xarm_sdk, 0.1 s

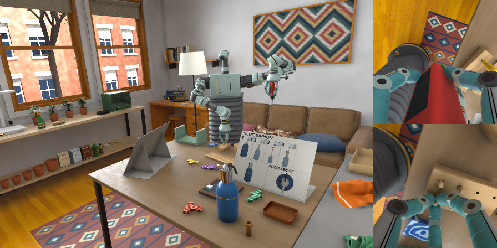R 485 32 55, 0 0 -100, 82 -57 0, 3, tips 0 -9 147, 9 5 147, -8 5 147. L 424 390 419, 0 1 -100, 94 34 0, 38, tips 0 24 144, 18 -21 144, -30 -3 144. Base. Camera 2322 215 705, -93 -25 -26, -24 97 -7
right.set_servo_cartesian([485.0, 32.2, 55.0, 180.0, -0.1, 55.1])
right.set_gripper_position(20)
right.move_thumb(0.0, -9.0, 146.8)
right.move_index(9.2, 5.3, 146.7)
right.move_middle(-8.2, 4.7, 146.5)
left.set_servo_cartesian([423.9, 390.1, 418.5, 180.0, -0.4, 109.8])
left.set_gripper_position(227)
left.move_thumb(0.0, 23.5, 144.2)
left.move_index(17.9, -21.1, 144.5)
left.move_middle(-29.6, -2.6, 144.2)
base.move(0.0, 0.0, 0.0)

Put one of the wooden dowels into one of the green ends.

right.set_servo_cartesian([485.0, 32.1, 66.9, 179.9, 0.0, 55.1])
right.set_gripper_position(0)
right.move_thumb(0.0, -2.4, 143.6)
right.move_index(1.3, -0.6, 141.9)
right.move_middle(-2.0, 1.4, 143.0)
left.set_servo_cartesian([423.7, 389.9, 419.6, 180.0, -0.3, 109.8])
left.set_gripper_position(138)
left.move_thumb(0.0, -12.9, 118.6)
left.move_index(-22.8, 9.2, 103.5)
left.move_middle(21.3, 13.7, 103.6)
base.move(0.1, 0.2, 0.0)
